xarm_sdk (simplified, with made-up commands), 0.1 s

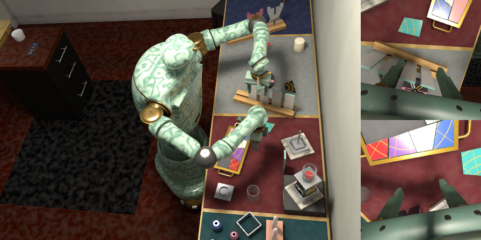R 514 -77 118, 0 0 -100, -12 99 0, 73. L 440 142 205, -1 0 -100, -99 -13 1, 66. Base. Camera 801 -943 1635, -37 46 -81, 89 43 -17
right.set_servo_cartesian([514.0, -76.9, 118.2, -179.7, 0.0, -173.0])
right.set_gripper_position(568)
left.set_servo_cartesian([439.7, 141.7, 204.7, 179.4, -0.1, -82.5])
left.set_gripper_position(511)
base.move(0.0, 0.0, 0.0)

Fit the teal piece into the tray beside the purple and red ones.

right.set_servo_cartesian([509.4, -16.0, 109.6, -179.9, 0.2, -173.0])
left.set_servo_cartesian([465.9, 200.1, 204.2, 179.4, 0.4, -79.0])
base.move(-0.1, 0.1, 0.0)
